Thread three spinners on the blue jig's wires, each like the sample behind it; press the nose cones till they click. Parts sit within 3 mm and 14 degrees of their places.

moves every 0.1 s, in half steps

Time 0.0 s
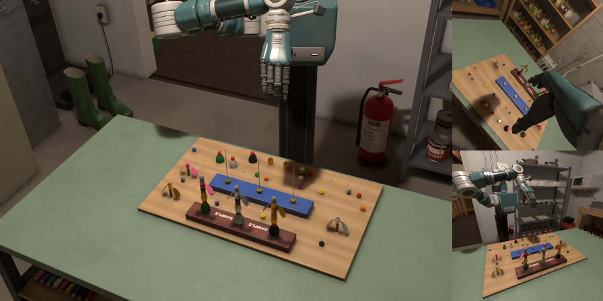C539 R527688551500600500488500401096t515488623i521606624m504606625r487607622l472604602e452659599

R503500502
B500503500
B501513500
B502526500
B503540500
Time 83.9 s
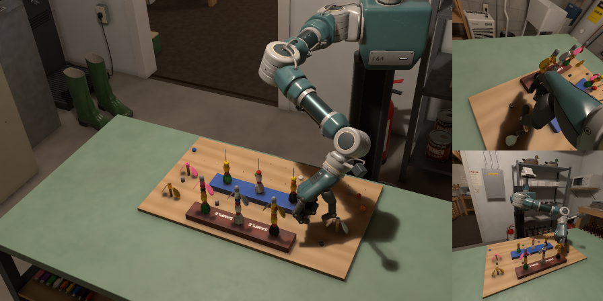C539 R543751482505596473401501485016t517525606i517569608m507543574r490540566l478539559e526684573

R523564465502504504500
R514548478502502501500
R509534489
R504518498
hold
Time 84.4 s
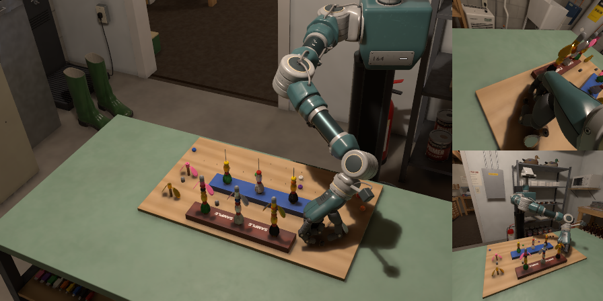C539 R546761477504597474401501487016t517525606i517569608m507543574r490540566l478539559e536691567

hold
hold
R502508501t500503500i500497500
R502518501t501505500i501495500
R503518502i501495500
R502510501i501495500
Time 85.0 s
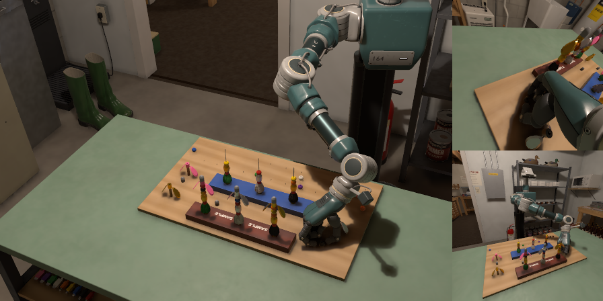C539 R545763477504597474401500487011t517528606i518565608m507543574r490540566l478539559e536693567

Rt500502500i500495500
Ri500495500
R503498502t500503500i500495500
Rt500503500i501495500
Rt500504500i501495500
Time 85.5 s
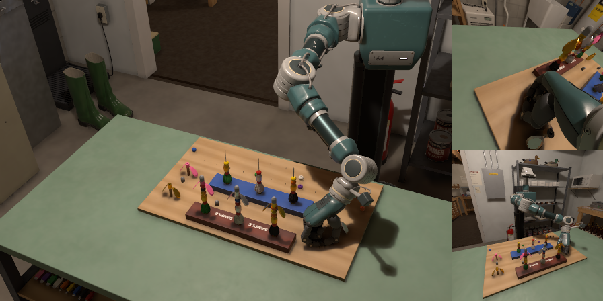C539 R545764477504597474401500487003t517532607i518558609m507543574r490540566l478539559e536693567

Rt500500499i500498498
R502486504t501502498i501497497m500500498r500500498l501500498
R500472507t501503498m500500497r500500497
R493452517499502502500t501504498i501496498m500500497l501500497
R482442531t500503499i500496499m500500497r500500497e468462515
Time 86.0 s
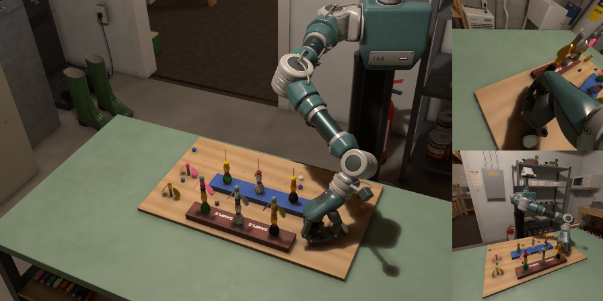C539 R545759479503597474401500487002t518533606i519557608m507543571r490540563l479539557e534690568

R469432544500504500500m500500497r500500497l500500498e451452530
R455428554m500500497l500500498
R445430557m500500497r500500497l500501498
R437434556
R431442558m500501498r499501498l500501498
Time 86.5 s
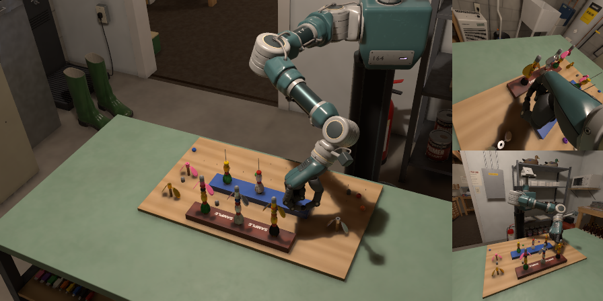C539 R533742491503596474401500489002t518533607i518557608m507543567r491540559l479540554e518679579

R428450563
R427456567
R426460569m500501499r500501499l500501499
R428464570
R428466570
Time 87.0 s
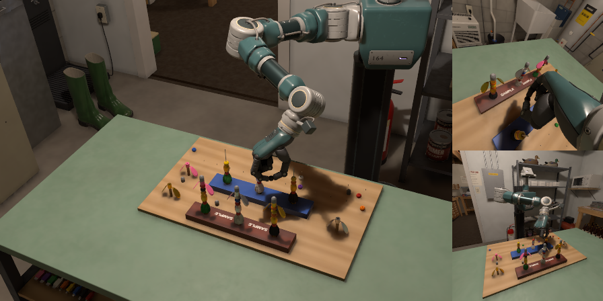C539 R514731508503596474401500489002t518533607i518557608m507545565r490542558l478541552e503675599

R428468570
R427472571
R428480573500498500500
R431486572
R440494566502498501500
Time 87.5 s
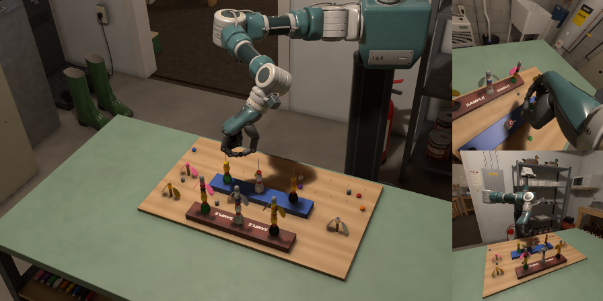C539 R495725526504596474401500488002t518533607i518557608m507545565r490542557l478541552e493678621

R452500555
R468506538
R480506527
hold
R498500506
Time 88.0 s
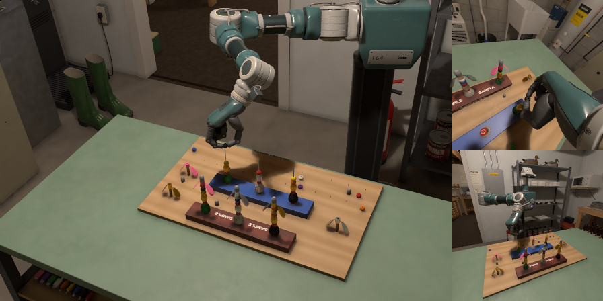C539 R486726535503597475401500487002t518533607i518557608m507545565r490542557l478541552e490682632

hold
hold
R502500504498500496500
R501502503497500493500
R501506503497500493500
R502510501
